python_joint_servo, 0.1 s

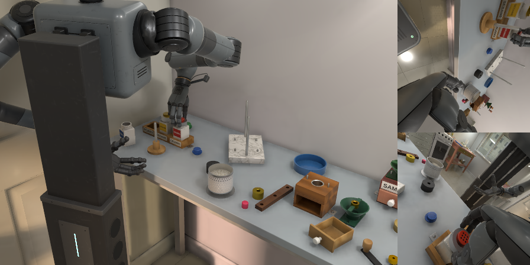R joints 59 32 -77 79 101 -93 -122, 459 -87 107, -1 0 -100, -100 4 1, 51, tips 17 13 124, 27 80 125, 6 80 125, -13 40 67. L joints -57 30 -41 123 96 -31 42, 100 -67 143, 20 -91 35, -35 27 90, 96, tips 17 13 122, 29 -106 123, 6 -107 125, -18 -107 121. Torso joints 866. Base. Camera -967 -681 818, 84 30 -45, 34 -94 0
right.servo_j([1.038, 0.563, -1.341, 1.383, 1.771, -1.618, -2.125])
right.gripper.move(0.051)
right.move_thumb(0.017, 0.013, 0.124)
right.move_index(0.027, 0.080, 0.125)
right.move_middle(0.006, 0.080, 0.125)
right.move_ring(-0.013, 0.040, 0.067)
left.servo_j([-0.999, 0.518, -0.719, 2.153, 1.668, -0.534, 0.734])
left.gripper.move(0.096)
left.move_thumb(0.017, 0.013, 0.122)
left.move_index(0.029, -0.106, 0.123)
left.move_middle(0.006, -0.107, 0.125)
left.move_ring(-0.018, -0.107, 0.121)
torso.move(0.866)
base.move(0.000, 0.000, 0.000)

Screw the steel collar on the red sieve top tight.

right.servo_j([1.029, 0.573, -1.332, 1.391, 1.777, -1.604, -2.097])
right.gripper.move(0.043)
right.move_thumb(0.016, 0.015, 0.124)
right.move_index(0.027, 0.075, 0.125)
right.move_middle(0.006, 0.075, 0.125)
